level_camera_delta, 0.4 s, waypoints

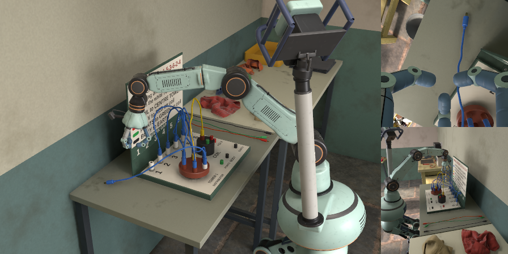R -222 831 1422, -16 98 -8, 48 15 86, 27, tips 0 -21 133, 19 11 133, -19 11 133. Base. Camera 1048, 0 47 89, 100 0 0

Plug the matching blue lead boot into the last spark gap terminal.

R440550504485553520501t500500500i500500500m500500500 B500500500
